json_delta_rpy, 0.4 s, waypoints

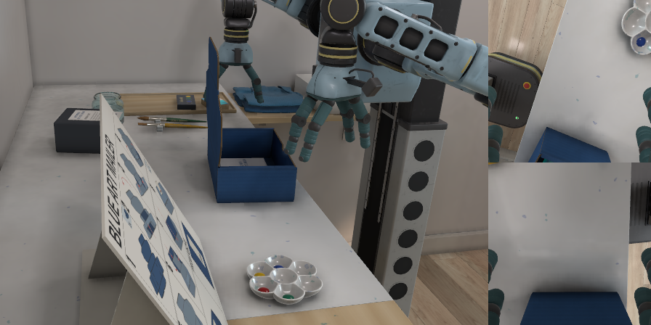R 344 -54 123, 1 2 -100, -100 10 -1, 112, tips 19 -65 131, 19 65 132, -19 65 132, -19 -66 131. L 295 440 178, -1 3 -100, 94 34 0, 112, tips 18 66 131, 19 -66 131, -19 -66 131, -19 67 131. Base. Camera 646 1229 486, -24 -89 -38, -97 24 5

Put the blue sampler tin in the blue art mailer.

{"right": {"position": {"x": 39.7, "y": -180.4, "z": -14.6}, "rotation": {"roll": -1.0, "pitch": 0.1, "yaw": 0.0}, "thumb": {"thumb_x": 0.0, "thumb_y": 0.8, "thumb_z": 0.6}, "index": {"index_x": 0.0, "index_y": -0.1, "index_z": 0.1}, "middle": {"middle_x": 0.0, "middle_y": -0.5, "middle_z": 0.4}, "ring": {"ring_x": 0.0, "ring_y": 0.7, "ring_z": 0.1}}, "left": {"position": {"x": -0.1, "y": -0.4, "z": 0.3}, "rotation": {"roll": 0.2, "pitch": 0.0, "yaw": 0.0}, "thumb": {"thumb_x": -0.1, "thumb_y": -0.1, "thumb_z": 0.0}, "index": {"index_x": 0.0, "index_y": 0.1, "index_z": 0.1}, "middle": {"middle_x": 0.0, "middle_y": 0.1, "middle_z": 0.1}, "ring": {"ring_x": 0.0, "ring_y": -0.1, "ring_z": 0.1}}, "base": {"forward": -0.1, "left": 0.2, "turn_left": 0.0}}
